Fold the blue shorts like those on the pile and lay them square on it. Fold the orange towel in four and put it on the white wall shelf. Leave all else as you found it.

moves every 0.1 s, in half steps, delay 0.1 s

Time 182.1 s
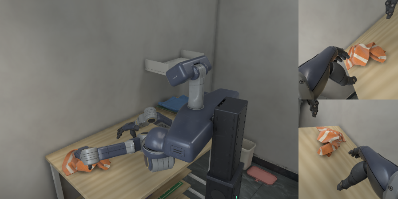C523 R467692564484598507411483542096t515487623i521606624m504606625r488607621l472604602e546696587 L415697520485592536543539419067t515493625i521413625m504409625r487410622l472408608e490670520

L439526495518522510500e416504464
L441528501518522510500e426508460
L445530507518522510500e432512454
L450532511517522508500l500501501e438510452
L455534515516520506500e441510450
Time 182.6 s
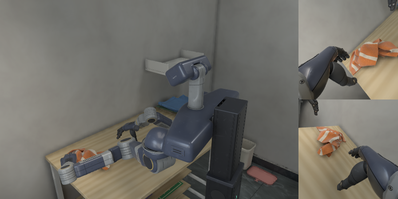C523 R467692564484598507411483542096t515487623i521606624m504606625r488607621l472604602e546696587 L398704521488583554522555420070t515495624i521411625m504410625r487410622l473409608e469672508

L458536520516518506500l499500500e447510449
L460544524513518506500e448510443
L462552525512516504500
L467554522510512501500
L473550520510510501500
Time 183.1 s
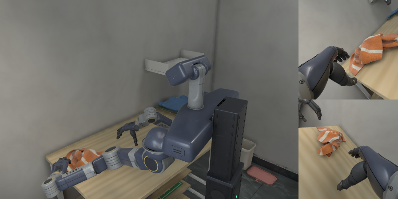C523 R467692564484598507411483542096t515487623i521606624m504606625r488607621l472604602e546696587 L387717527495575566506566425070t515495624i521411625m504410625r487410622l472409608e455675492

L479542519508508502500
L485536517506506501500
L492526513504506502500
L499512506
hold
